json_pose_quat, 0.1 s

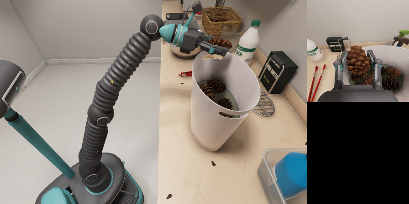R 585 -314 1229, 61 -75 -25, -77 -64 4, 54. Camera 87 -548 1494, 45 54 -71, 74 -67 -5
{"arm": {"position": [0.585, -0.314, 1.229], "rotation": [0.277, 0.720, -0.325, 0.547], "gripper": 0.054}}

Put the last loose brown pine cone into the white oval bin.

{"arm": {"position": [0.552, -0.332, 1.207], "rotation": [0.247, 0.753, -0.352, 0.497], "gripper": 0.037}}
